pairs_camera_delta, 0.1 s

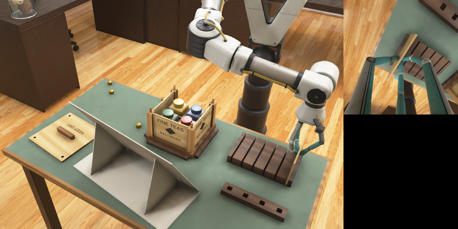R 423 124 1117, 0 78 63, -86 -32 40, 1, tips 0 -11 199, 4 3 199, -5 3 199. Base. Camera 1691, 0 -78 -62

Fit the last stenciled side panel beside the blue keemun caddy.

position x=+0 y=-14 z=-10 grip=+18 thumb thumb_x=+0 thumb_y=+18 thumb_z=-7 index index_x=-22 index_y=-14 index_z=-12 middle middle_x=+22 middle_y=-14 middle_z=-12 | base forward=+0 left=+0 turn_left=+0.0
